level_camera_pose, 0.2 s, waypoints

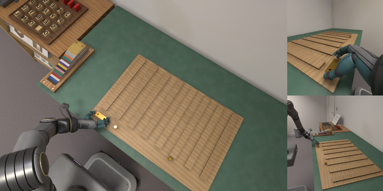R -168 824 199, 40 69 61, 88 -11 -46, 66, tips 12 0 104, 18 78 106, 3 79 106. Base. Camera 1702, 4 94 34, 100 -4 0
R458706300540569561588489454066t500500500i500500500m500500500 B500500500

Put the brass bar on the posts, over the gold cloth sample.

R458707300540569561588489454066t500499500
